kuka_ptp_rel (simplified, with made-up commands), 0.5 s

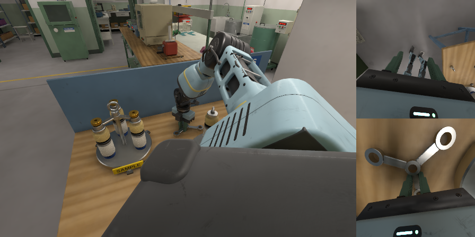R joints -34 117 -8 73 -37 40 75, 362 -671 14, 0 1 -100, -96 27 1, 18. L joints 126 56 -81 120 -73 104 -96, 398 253 317, 0 1 -100, 31 -95 -1, 64. Torso joints 449. Base. Head -66 38. Camera 124 -79 577, 32 -72 -61, -91 -41 0

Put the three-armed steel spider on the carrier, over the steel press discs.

R: PTP_REL {A1 9.11, A2 1.39, A3 -6.55, A4 3.41, A5 -0.73, A6 1.75, A7 1.05}
R: GRIP(0.2)
L: PTP_REL {A1 -0.02, A2 0.21, A3 0.02, A4 0.11, A5 0.00, A6 -0.03, A7 -0.10}
